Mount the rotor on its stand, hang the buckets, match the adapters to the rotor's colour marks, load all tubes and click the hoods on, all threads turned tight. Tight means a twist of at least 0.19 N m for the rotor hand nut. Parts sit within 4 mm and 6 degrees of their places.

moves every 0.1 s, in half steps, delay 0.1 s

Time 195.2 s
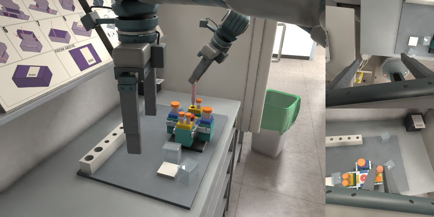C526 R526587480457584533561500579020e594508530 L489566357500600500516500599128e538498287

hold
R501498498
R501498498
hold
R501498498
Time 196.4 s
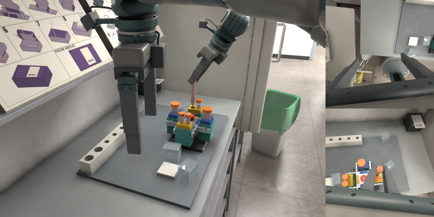C526 R526588480457584534562499578020e593508529 L489566357500600500516500599128e538498287

R501542498e480518494
R501554498e476528494
R503564499e476538499
R503566499e476540499
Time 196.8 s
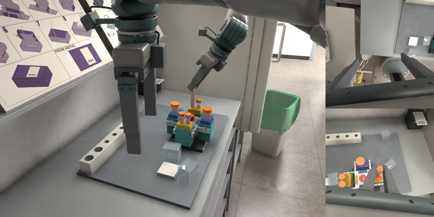C526 R526595480458584535562499578020e590511529 L489566357500600500516500599128e538498287

R503560499e479538498
R503548499e483530498
R503532499
R503514499
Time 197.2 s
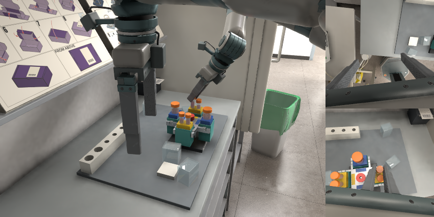C526 R526607480458584535562499578020e587518529 L489566357500600500516500599128e538498287

hold
hold
hold
hold
hold
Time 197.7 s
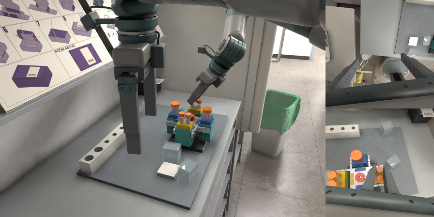C526 R526609480457584534562499578020e586519529 L489566357500600500516500599128e538498287

R503498499
hold
hold
R503498499500500500514
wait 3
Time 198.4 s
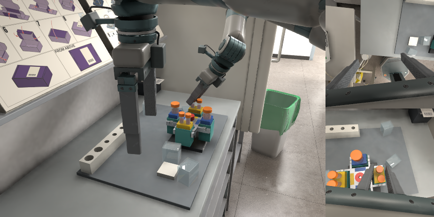C526 R526609480457584534562499578034e586519529 L489566357500600500516500599128e538498287

hold
hold
R502472501
R495450504500498500500
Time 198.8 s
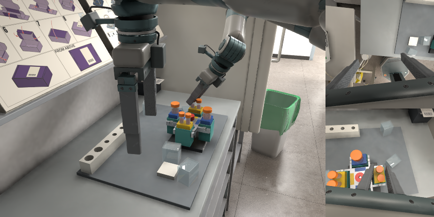C526 R526608480457584534562499578034e586519529 L489566357500600500516500599128e538498287

R479444518500492500500
R459458535498486499500
R437484555497480496500
R420506571497476496540e534516525
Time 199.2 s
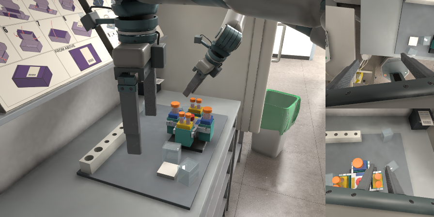C526 R521600484456584532558499582034e592516531 L489566357500600500516500599128e538498287

R412526578497472496540
R406534580497470496540
R409538579497470496500e505552516
R409538579497470496500e494550508
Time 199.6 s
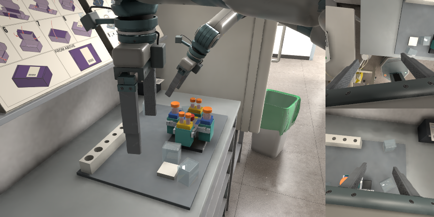C526 R505605498455586522543500590080e598520536 L489566357500600500516500599128e538498287

R411540580497472496500e480544499
R409540579499472497500
R411540575499472497500
R417542572499472497500
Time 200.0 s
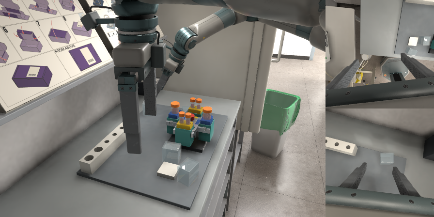C526 R489612513455588512526500596080e596527536 L489566357500600500516500599128e538498287

R435542554499478497500
R457542534501486498500
R481528515
R494512503
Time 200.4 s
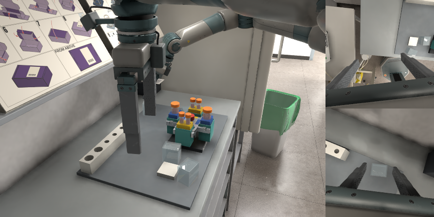C526 R478620522456589506514500599080e589533534 L488566357500600500516500599128e538498287

hold
hold
hold
hold
hold
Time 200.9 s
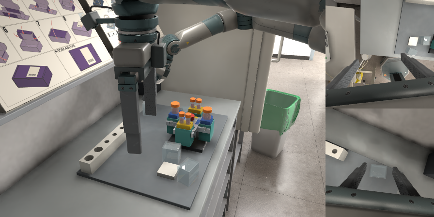C526 R477621523455589506514500599080e588535533 L489566357500600500516500599128e538498287

R502516496
R503534495499498502500
R503546495
R504546497
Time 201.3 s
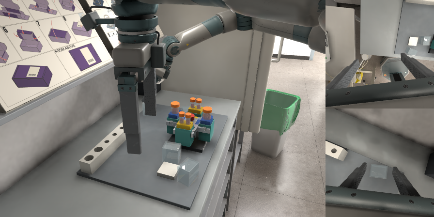C526 R477624522455589506514500599080e588536533 L489566357500600500516500599128e538498287

R503530499
R504514497
hold
R502496496502500501486
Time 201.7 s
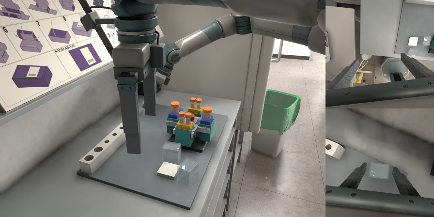C526 R477631523455589506513501599080e587539533 L489566357500600500516500599128e538498287

hold
hold
hold
R504496497500500500484
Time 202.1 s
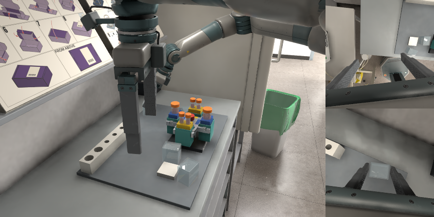C526 R477631522455589506513500599066e587539533 L489566357500600500516500599128e538498287

hold
hold
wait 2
R501498498500500500490
hold
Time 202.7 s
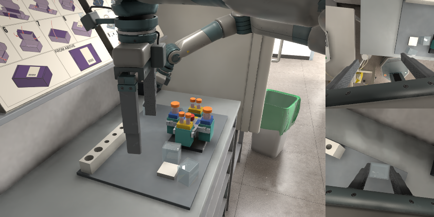C526 R477630522455589506513500599057e587539533 L489566357500600500516500599128e538498287

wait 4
R502496496
hold
hold
R506472492500502500500
R511446483
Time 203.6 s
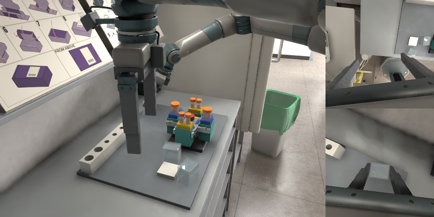C526 R477631522455589506513500599057e587539533 L489566357500600500516500599128e538498287

R524422463499506502500e515458506
R540416440496508503500e520452508
R550414422495512504500e525450509
R553416415495512504500e522452505
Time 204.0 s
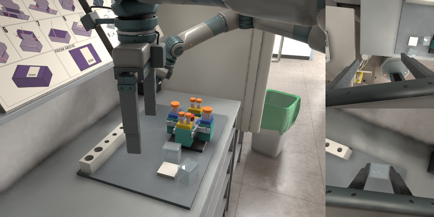C526 R481619517454588507516501599057e591533534 L489566357500600500516500599128e538498287

R554418413495512504500e517460502
R554418413496512503500e513462500
R554418413495512504500e507460495
R555420412497512505500
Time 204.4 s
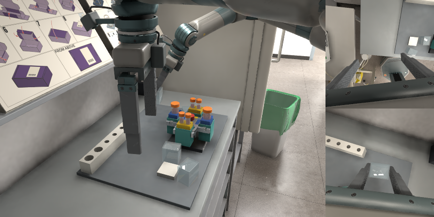C526 R490605502452587508524504597057e595525536 L489566357500600500516500599128e538498287

R556424410497514505500
R558430406495514504500
R559450404495514504500
R558472406497514505500
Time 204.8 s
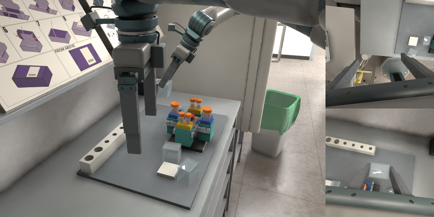C526 R499591486449585511532507595057e596517534 L489566357500600500516500599128e538498287

R549500424498510504500e464482470
R533514445499508502500
R519516472
hold
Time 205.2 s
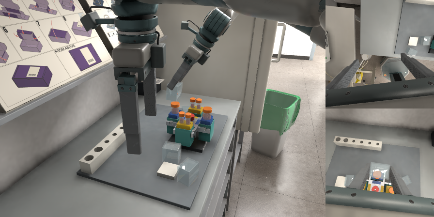C526 R507589472448584514538509592057e592513530 L489566357500600500516500599128e538498287

R505502496
hold
hold
R503498499498500499500
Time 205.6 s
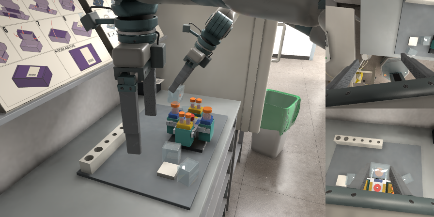C526 R508591471448584514539509592057e590513529 L489566357500600500516500599128e538498287

R502502501
R501510503
R502520501
R503532499
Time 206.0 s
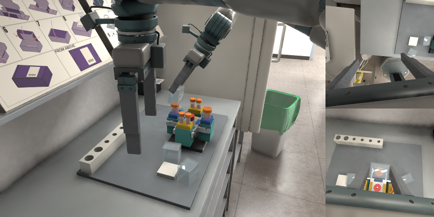C526 R508592471448585513539509592057e591514530 L489566357500600500516500599128e538498287

R504540500
R504540500500498500500
R506534501
R504524500
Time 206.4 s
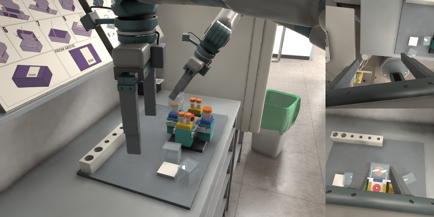C526 R508599471448585513539509592057e589518530 L489566357500600500516500599128e538498287

R503518499
R497508496
R492504494501500498500
R492504494502500496500
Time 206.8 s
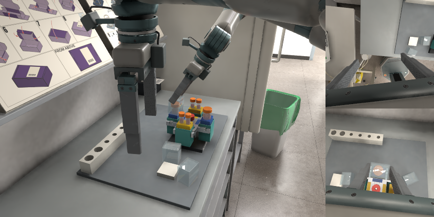C526 R508602471448585513539510592057e588520530 L489566357500600500516500599128e538498287

R494506495504500493500
R497510496506500488500
R500510496509500482500e462482464
hold
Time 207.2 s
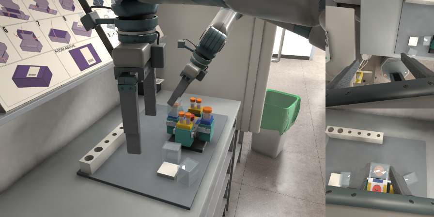C526 R507604470454587515539505592057e585520528 L489566357500600500516500599128e538498287

R502502496505500494500
hold
hold
hold
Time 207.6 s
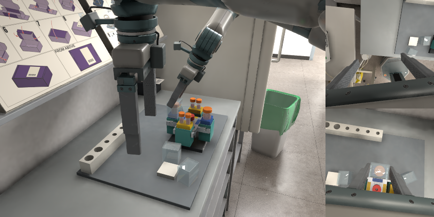C526 R507605470457589518539500592057e581517524 L489566357500600500516500599128e538498287

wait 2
R502498501
hold
R502498501
hold
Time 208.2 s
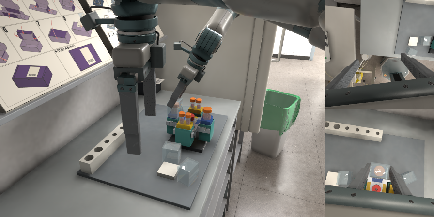C526 R507605470457589518539500592057e582517525 L489566357500600500516500599128e538498287

hold
R500502500
R498508499499500497500
R497518501
R497526501
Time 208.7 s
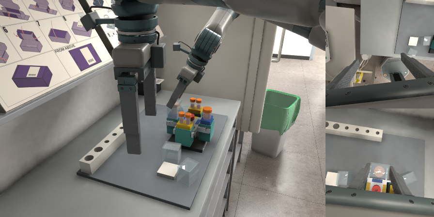C526 R506606470458589518539500592057e581518525 L489566357500600500516500599128e538498287

R497534501
R496540503
R495542504
R495538504
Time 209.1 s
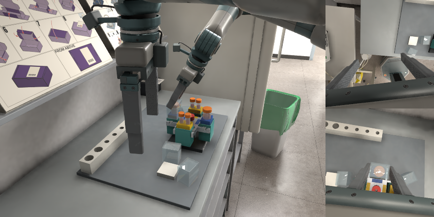C526 R506606470458589518539500592057e580519524 L490566357500600500516500599128e538498287

R499526502
R503514499
R505500498
R507490499
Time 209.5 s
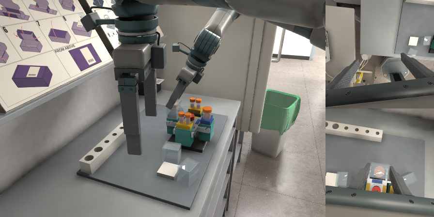C526 R506606470458589518539500592057e580519524 L489566357500600500516500599128e538498288

R508488497
R506488497
hold
hold
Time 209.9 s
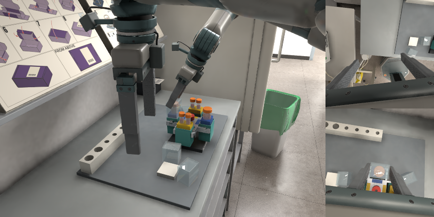C526 R506605470458589518539500592057e581518525 L488566357500600500516500599128e538498287

hold
hold
R505502498
R505506498
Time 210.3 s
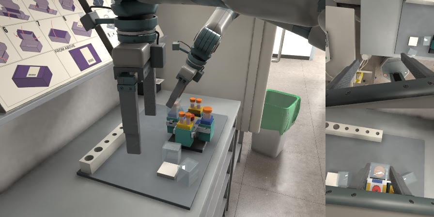C526 R506605470458589518539500592057e581518525 L488566357500600500516500599128e538498287

R505508498
hold
hold
R505500498498500499514
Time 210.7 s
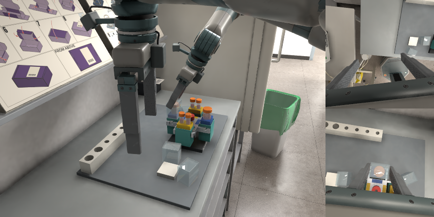C526 R506606470458589518539500592057e581519525 L489566357500600500516500599128e538498287

hold
hold
hold
hold
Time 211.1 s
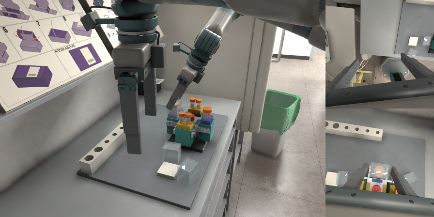C526 R506606470458589517539500592071e581519525 L489566357500600500516500599128e538498287

hold
hold
R502474496501500498500e497480492
R501452489499500497500e499468488
R500448466497498489500
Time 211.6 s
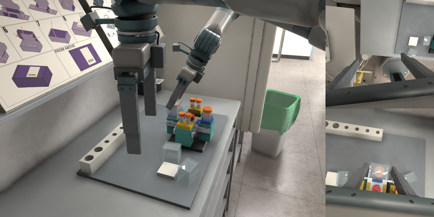C526 R506606470458589517539500592071e581518525 L489566357500600500516500599128e538498287

R500462439492496480500
R496480408488494471500
R495494389486492466487
R496506378486492461500
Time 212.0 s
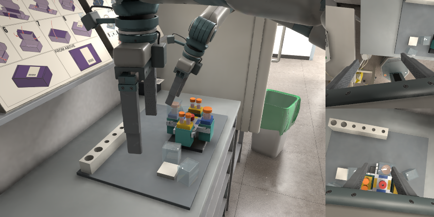C526 R506598461468594513537500593071e577513519 L489566357500600500516500599128e538498287

R498516379486492461500e418516410
R498534391487492464500e425530415
R499556411488494471500e434546427
R500582439492496480500e448560448
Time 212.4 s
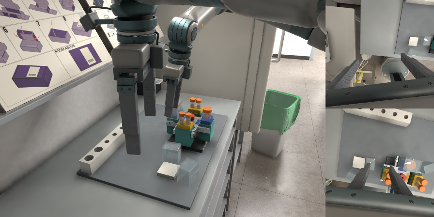C526 R504601440490599504533500594058e563514503 L488566357500600500516500599128e538498287

R502600467495498488500e461568466
R503594486
R504574497
R503540499
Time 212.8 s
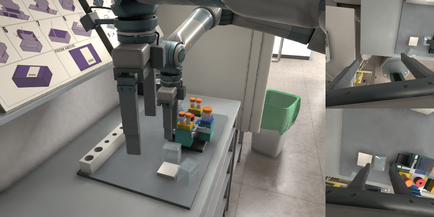C526 R504617432501600500531500595058e555525496 L488566357500600500516500599128e538498287

hold
hold
hold
hold
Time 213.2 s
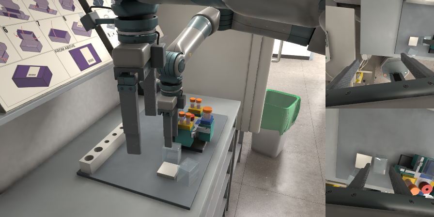C526 R504623432500600500531500595058e554528496 L489566357500600500516500599128e538498287

hold
hold
R504498502
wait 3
R504516502500498500500
R504534502
